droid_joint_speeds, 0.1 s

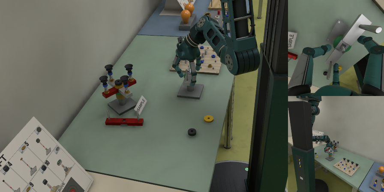R joints 70 -26 125 38 -76 118, 214 -152 105, 7 -2 -100, -98 18 -7, 87, tips 0 -24 152, 62 36 152, -52 30 153. Torso joints 813. Base. Camera 209 1030 877, 14 -80 -59, -99 -8 -12

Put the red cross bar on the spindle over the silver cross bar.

[0.07, -0.01, 0.29, -0.01, -0.26, 0.12, 0.42, 0.000, 0.000, 0.000, 0.000, 0.000, 0.000, 0.000, 0.000, 0.000, 0.000, 0.000, 0.000, 0.00]
